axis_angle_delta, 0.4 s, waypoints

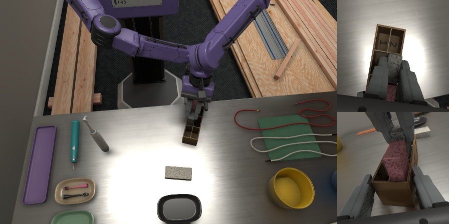R 549 189 48, 97 -5 -25, -7 -100 -7, 59. L 598 161 99, 40 -15 -91, -34 -94 0, 19. Camera 956 45 796, -47 4 -88, 10 100 0

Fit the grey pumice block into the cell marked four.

right position: 0.0 0.0 0.0; gripper: 5.2
left position: 0.0 0.0 -1.2; gripper: 0.0
